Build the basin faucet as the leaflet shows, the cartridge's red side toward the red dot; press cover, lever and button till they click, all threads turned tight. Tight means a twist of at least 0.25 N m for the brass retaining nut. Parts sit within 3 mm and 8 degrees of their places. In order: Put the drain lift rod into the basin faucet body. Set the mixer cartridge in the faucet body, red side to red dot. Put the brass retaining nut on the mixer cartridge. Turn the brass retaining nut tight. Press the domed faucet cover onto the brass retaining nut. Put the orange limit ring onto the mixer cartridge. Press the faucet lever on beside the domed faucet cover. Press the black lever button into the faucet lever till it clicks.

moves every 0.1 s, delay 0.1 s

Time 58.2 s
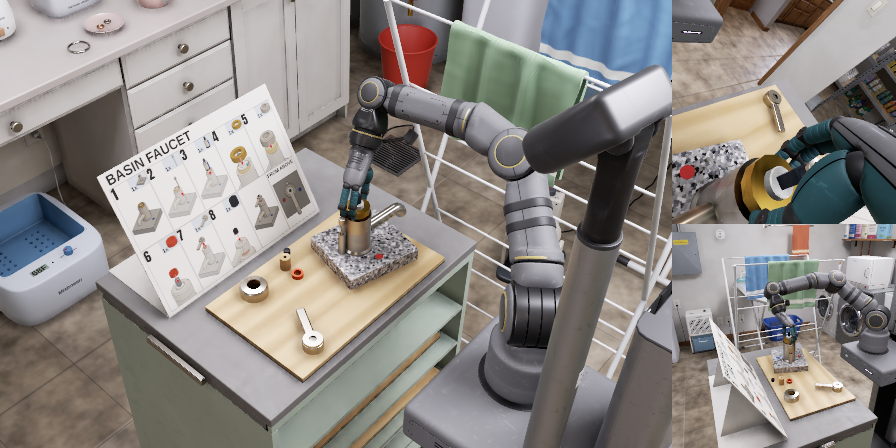C541 R512762568500600501436501423041t512513604i520568605m504566605e585705535

R500500499499577500500t504532490
R500500499500577500500i498483497
R500500499500577500500
R500500499501576500500
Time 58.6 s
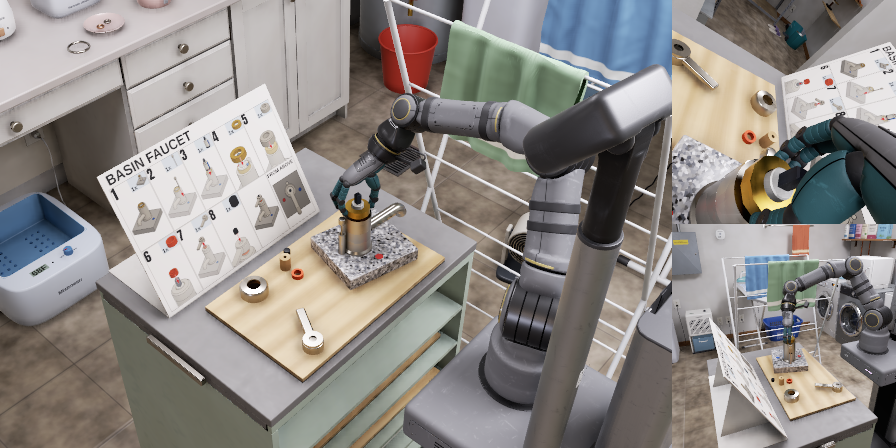C541 R512762568501600499401501485041t511513605i521567605m505566605e590694521

R501501500501568500500
R500500500501559500500
R500500499501552500500
R499500499501548500500t506533490i497483497
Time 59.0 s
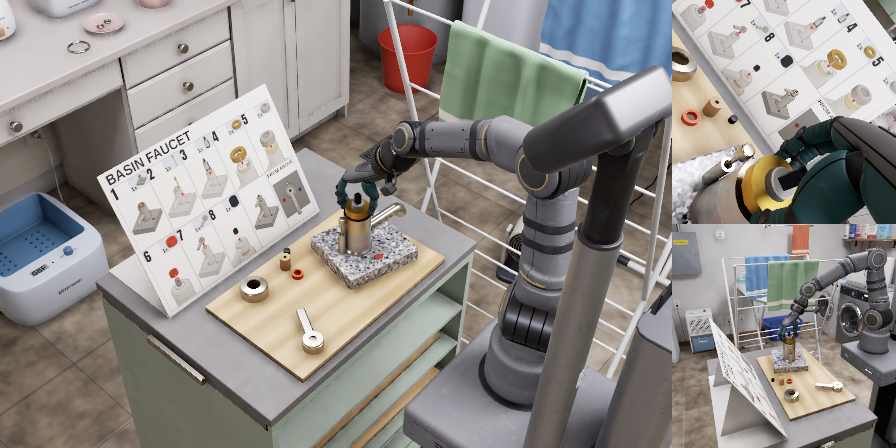C541 R512762567501600499418501557041t511513604i521567605m505566605e580684499

R499500499501547500500
R498500499501546500500
R498500500501545500500
R498499501502542500500
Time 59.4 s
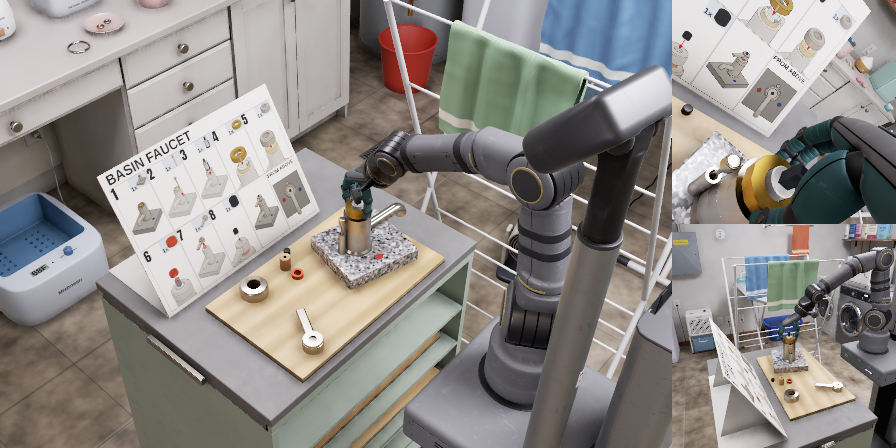C541 R512762567500600498456502590041t512514605i520567605m505566605e577684494

R498499501502539499500
R498499501501537499500
R498499501501536499500
R498500501501536499500
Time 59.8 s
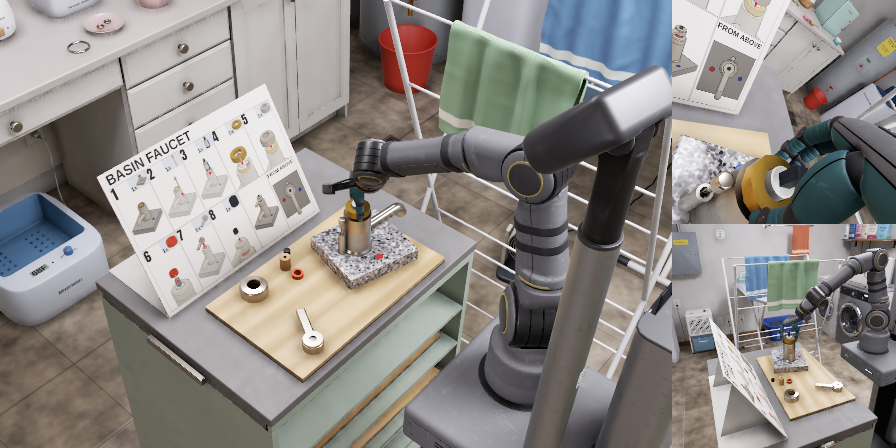C541 R512762567500600499497501600041t512513605i520567605m505566605e575685500

R498500501501535499500
R498500501500535499500
R498499501500535499500
R498499502500536499500
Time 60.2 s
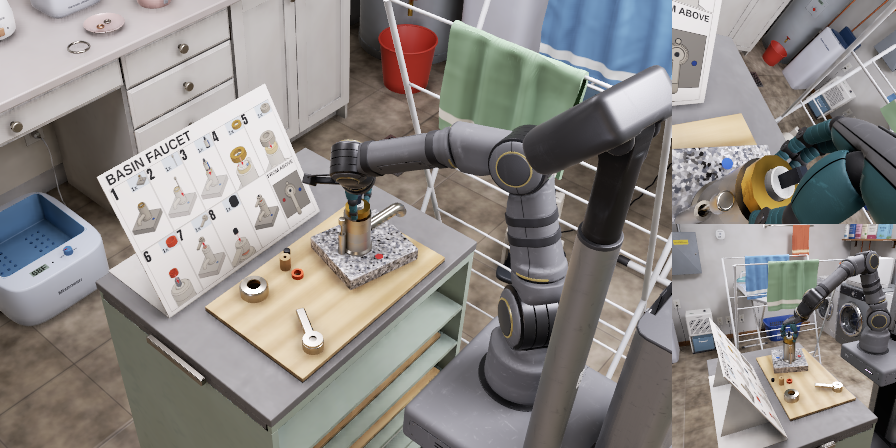C541 R512762567500600500535500594041t512513605i520567605m505566605e571688508

R498499501500536499500
R499499501500536499500
R499499501500535499500e479520523
R499499502500535499500
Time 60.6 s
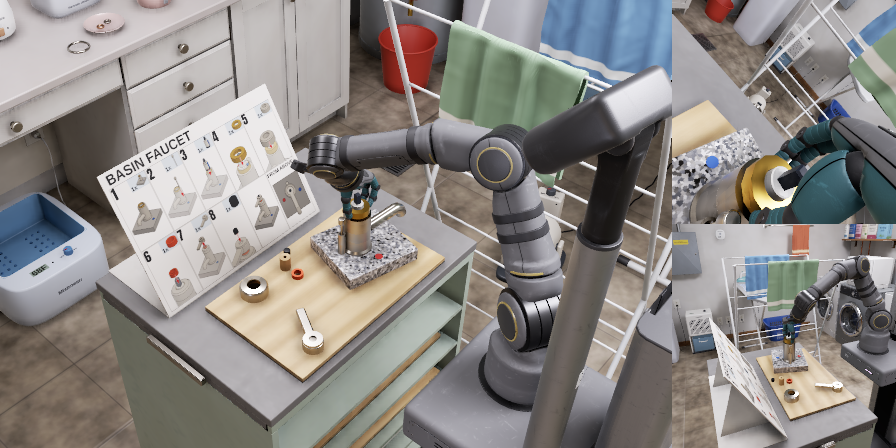C541 R512762567499600500567501574041t512513605i520567605m505566605e565693515

R499499502500535499500
R499499502500536499500t507533489i498482496m500484496
R499499501500536499500
R500499501500536499500
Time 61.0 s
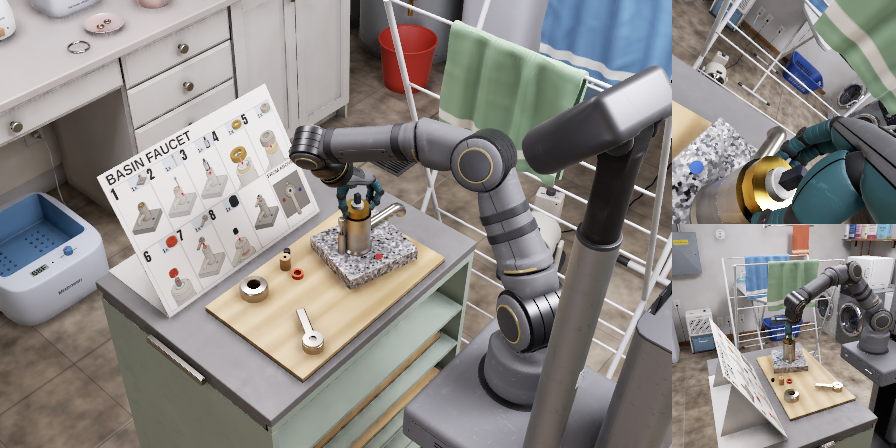C541 R511762567500600500591500541041t510514604i521567605m505567605e558700522

R500499501500531499500
R500499501500521499500e487511504
R500500500500499500500t512533489e500499500
Re504496498
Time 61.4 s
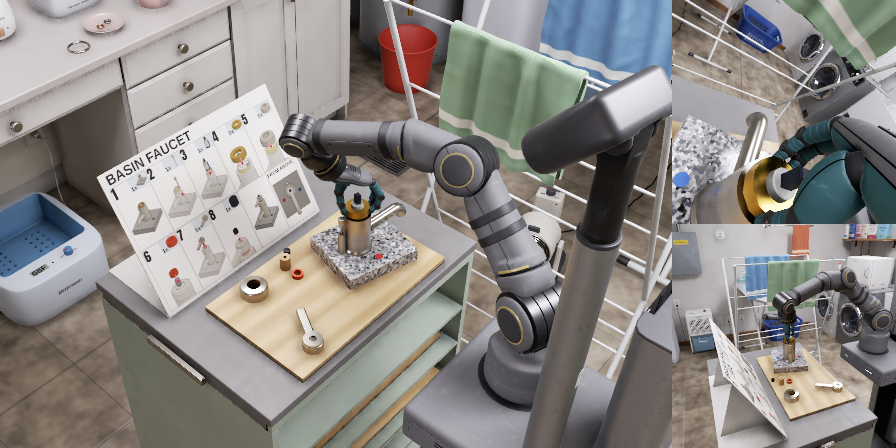C541 R511762567500600500599500513040t507514604i521566605m505567605e554704525

R501499500t515532489m499483495
hold
hold
Rt511530491i497483497m500485496
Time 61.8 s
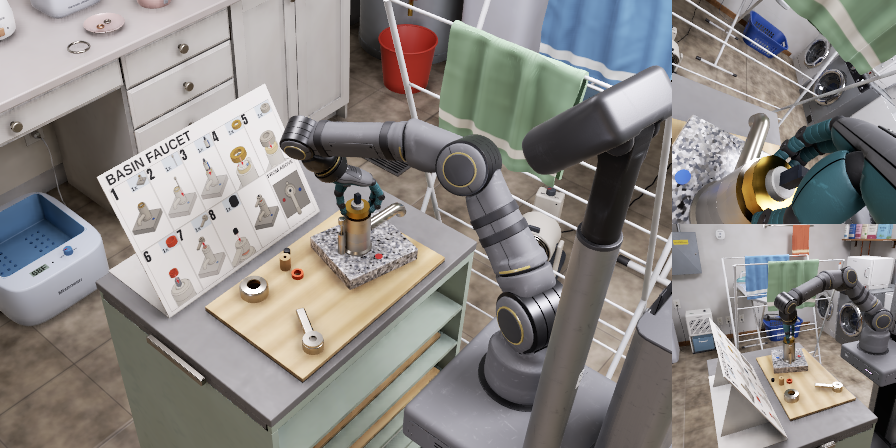C541 R511762567500600500598500520041t510514604i521567605m505567605e555703524

Rt505514498i498492499m500493499
R500498501t499500500i500501500m500501500
R500496501t500499500
R500486501500498500500t500499500i500502500m500502500
R499473500500494500500t501499500i500502500m500502500
R494455497500488500500t500497500i500504500m500503500
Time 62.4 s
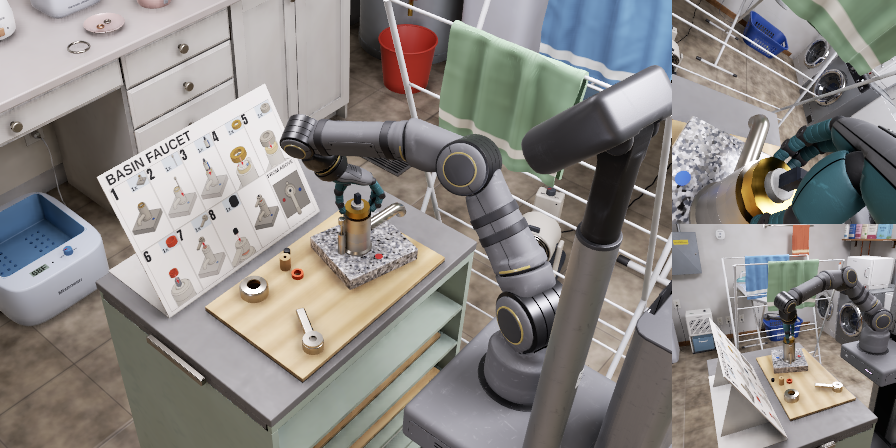C541 R511760567500600500598500521046t510511604i521569605m505569606e555702523

R485445493500483500500t501490500i500509500m500509500
R468451484500479500500t502489500i499510500m500510500
R452468476500477500500t502493500i499506500m500506500
R441496471500477500500i499500500m500501499
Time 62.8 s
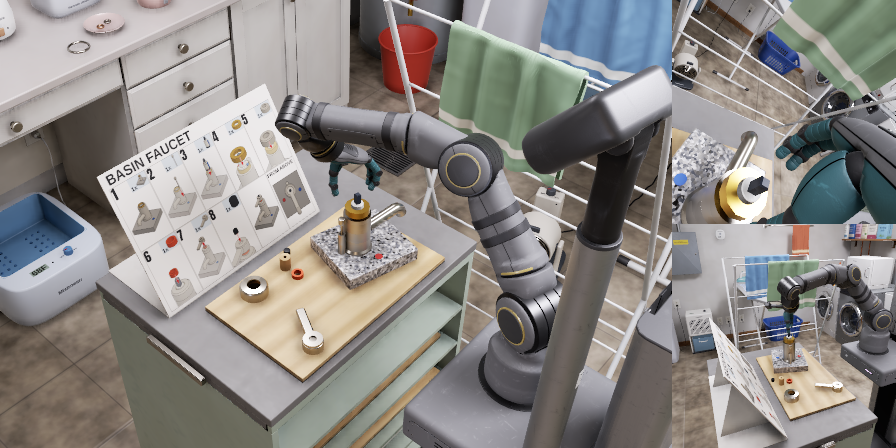C541 R508746566500600500594500535061t511503605i521577605m505577606e555700520

R437520469500477500500
R438538470500477500500t501500500
R440548471500477500500
R444555472500476500500
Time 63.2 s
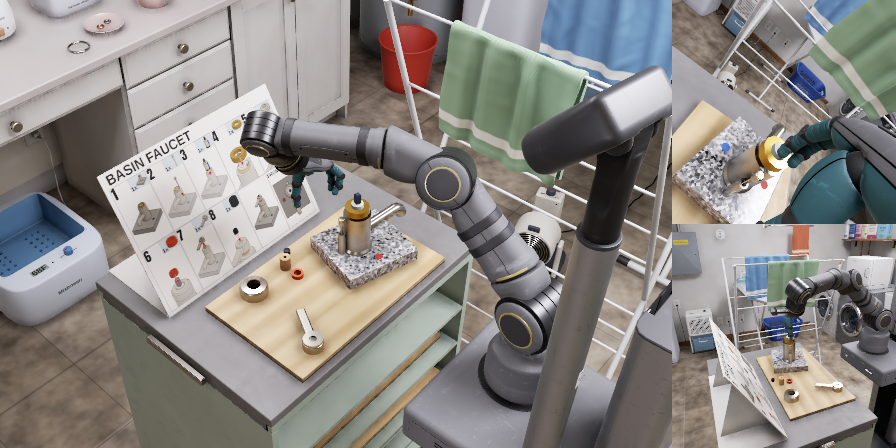C541 R489748556500600500582500557064t512501604i520577605m505578605e544705517

R447558473500476501500
R450561475500477501500
R454560477500478501500
R462554482500481501500
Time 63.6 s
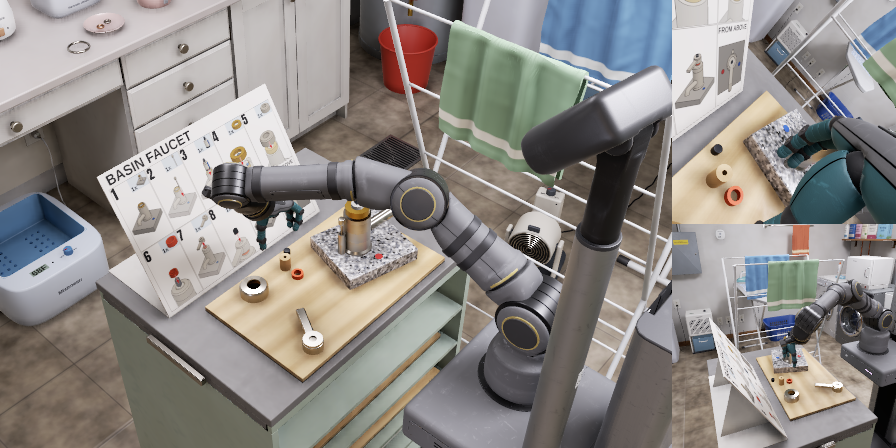C541 R470768547500600500563500577064t513501604i520577605m505578605e532716513

R473544486500484501500
R484528492
hold
hold
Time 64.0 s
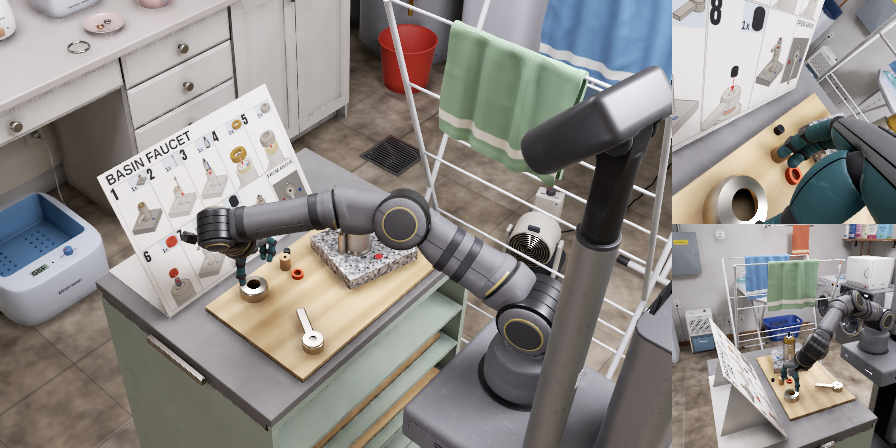C541 R462781542500600500551500586064t513501604i520577605m505578605e529721511

R500501501
hold
hold
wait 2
R501509500499499499500
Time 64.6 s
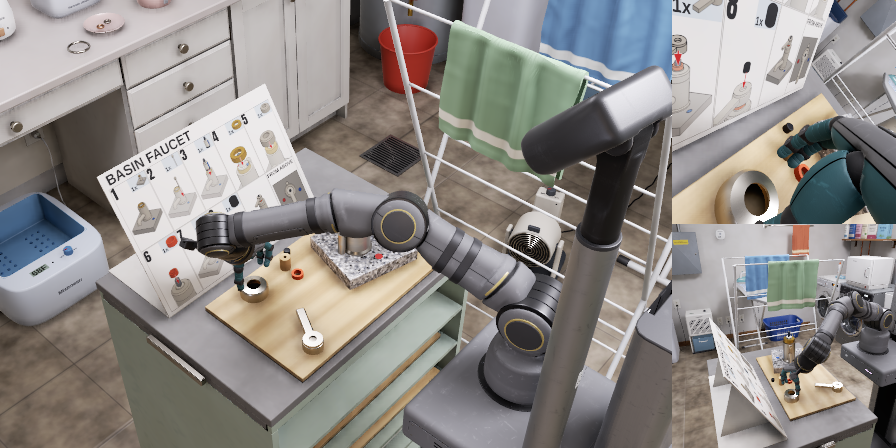C541 R461782542500600500549500587064t513501604i520577605m505578605e528722511

R501519499
R501527499
R501526499
R501519500
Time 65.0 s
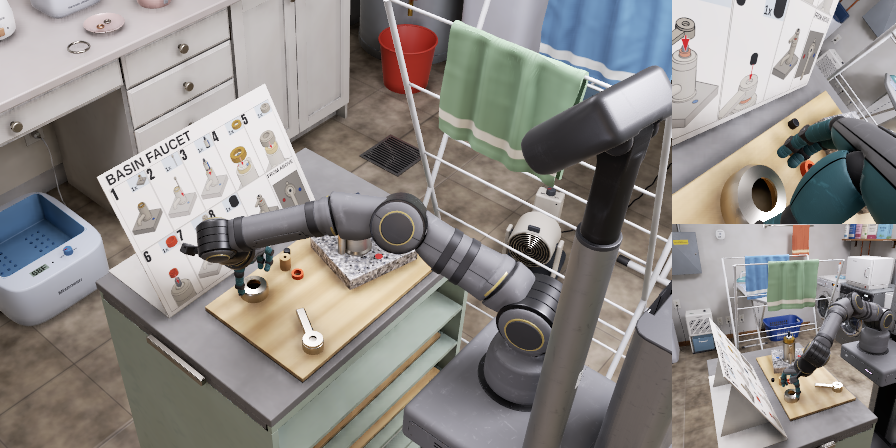C541 R461786542500600500549500587064t513501604i520577605m505578605e528723512

hold
hold
hold
hold
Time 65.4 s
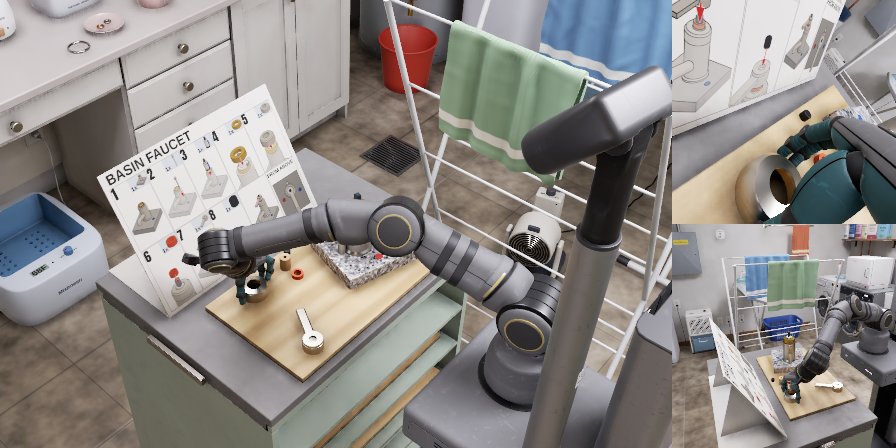C541 R462791541501600500549500587064t513501604i520577605m505578605e527725512

Rt500503500i500497500m500497500
Rt500505500i500495500m500495500
Rt500505500i500495500m500495500
Rt500505500i500495500m500495500
Rt500505500i500495500m500495500
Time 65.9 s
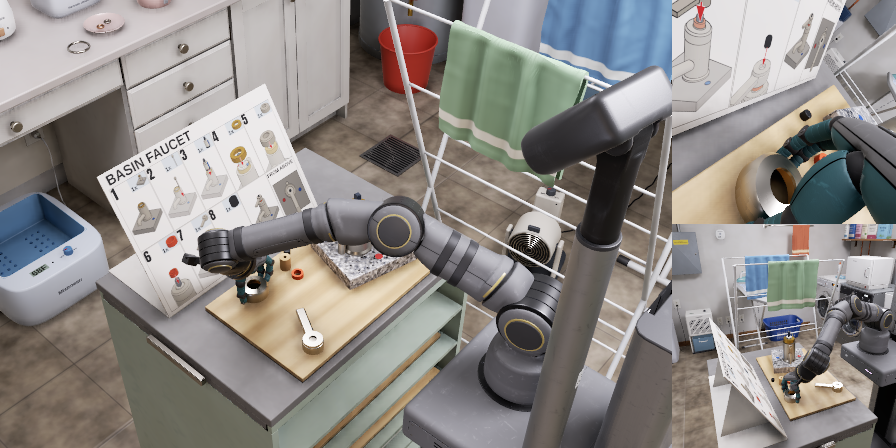C541 R462791541501600500549500587055t513505604i520573605m505573605e527725512

Rt500501500i500495500m500495500
Rt500507500i500497500m500498500
Rt501522498i499491500m500492499
Rt503537492i499485498m500486497
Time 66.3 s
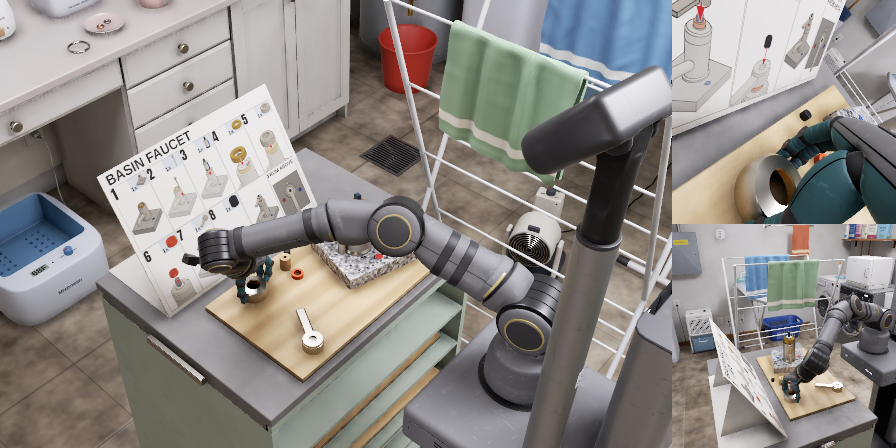C541 R462791541501600500549500587051t513507604i520570605m505570605e527725512

Rt503539489i498481497m499482495
R501497501t503538489i498479496m499480495
R504488502t503538489i498478496
R509475505e511484506
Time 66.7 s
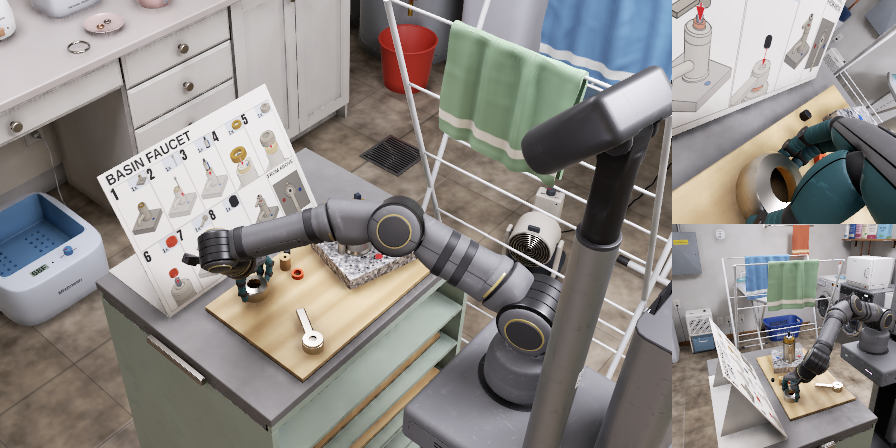C541 R462791542501600500549500587048t513509605i520570605m504570605e527725512

R522459511e524467511
R535446518e536455513
R547438524
R554435527
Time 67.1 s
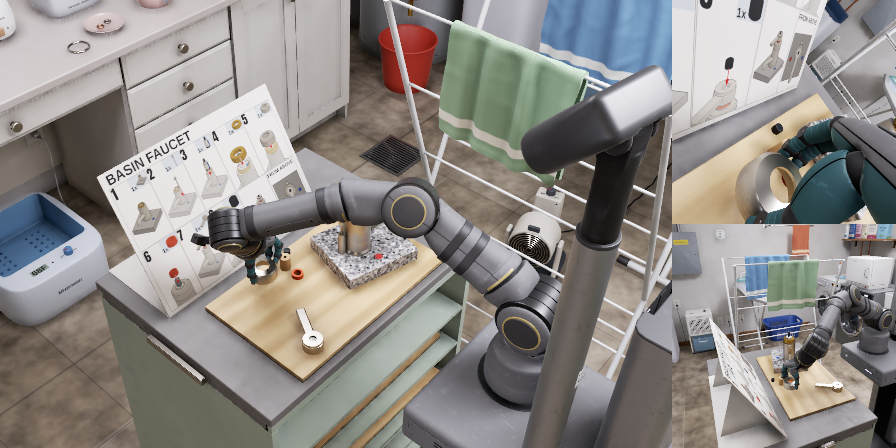C541 R468779545500600500549500587048t513509605i520570605m504570605e532717514

R558436529
R560437530
R562440531
R564444532
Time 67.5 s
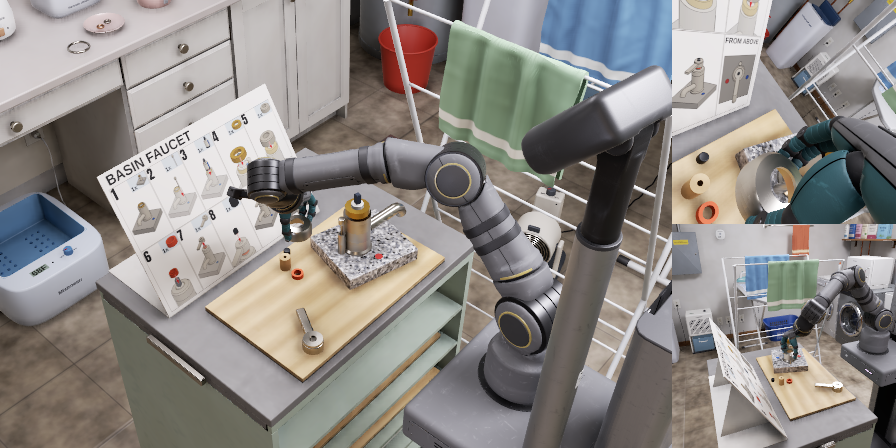C541 R485759554500600500548500588048t513509605i520570605m504570605e549701515

R567453533
R566465533
R553487527
R536507518
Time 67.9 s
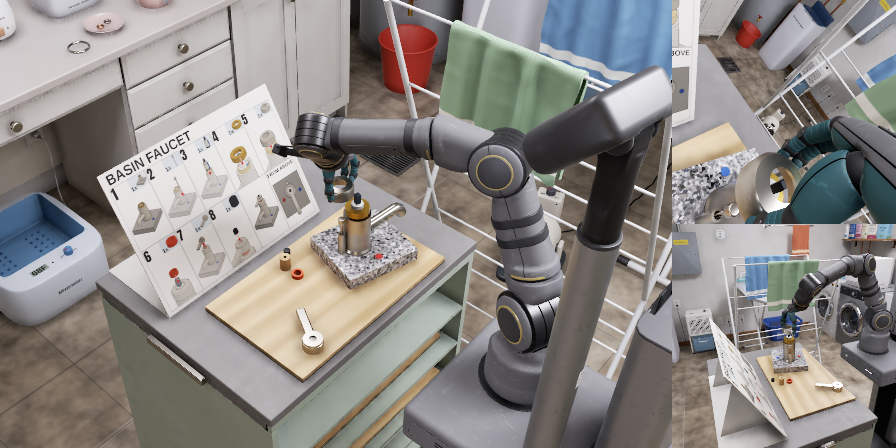C541 R505745564500600500548500588048t513509605i520570605m504570605e564690509

R519514510
hold
hold
hold
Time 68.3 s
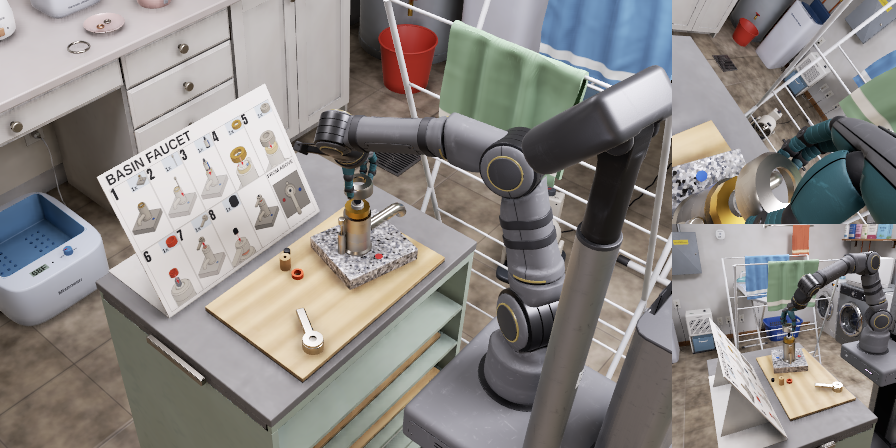C541 R512748568500600500548500587048t513509605i520570605m504570605e569688506

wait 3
R500500501
hold
hold
R499502500
R498504500
R498510499
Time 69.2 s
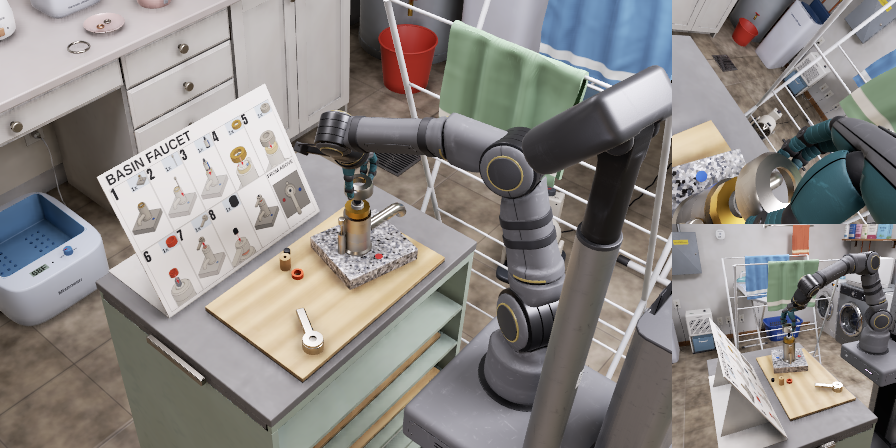C541 R512749568500600500549500587048t513509605i520570605m504570605e569688506

R499515500e500502507
R500519500
R500521501
R500520501
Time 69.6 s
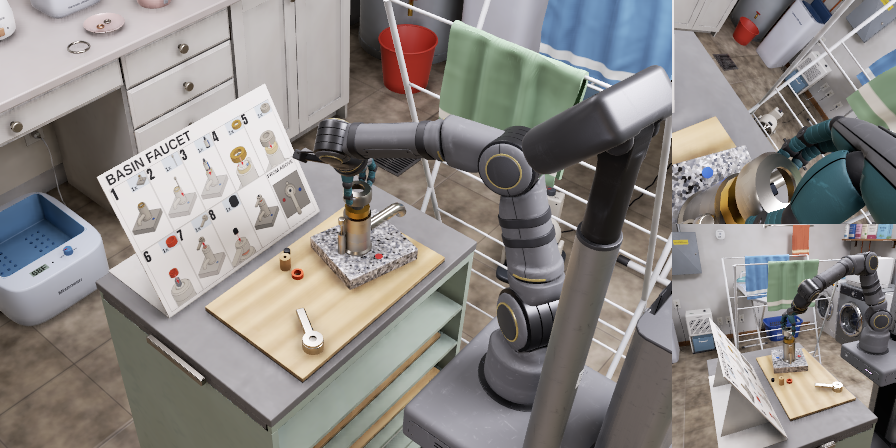C541 R511753568501600500549500587048t513509605i520570605m504570605e568688507

R500518500
R500516500
R500515500
R500517501
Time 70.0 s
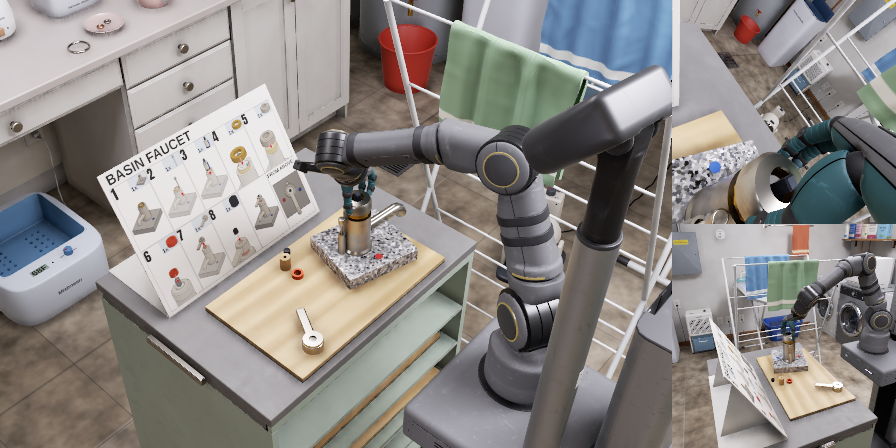C541 R511760567501600500549500587048t513509605i520570605m504570605e567689510

R501518501
R501518501
R500519500
R500519501
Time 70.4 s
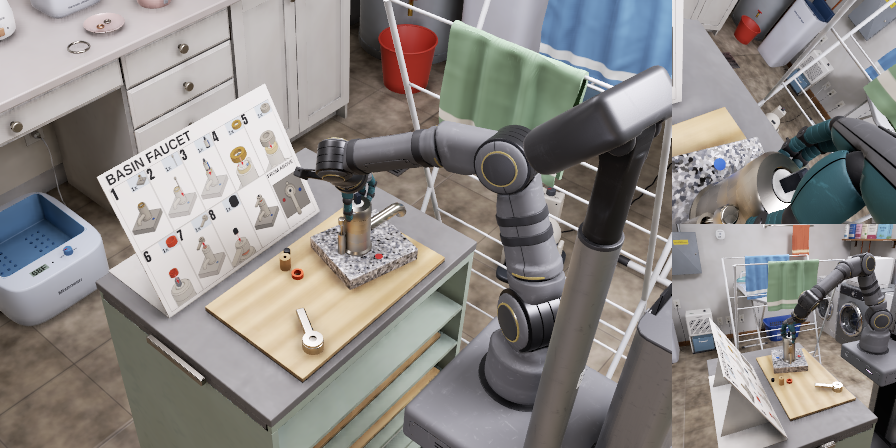C541 R511762568500600500549500587048t512508605i520569605m504569605e567690510

hold
hold
R499513500
R499505500
R499498500
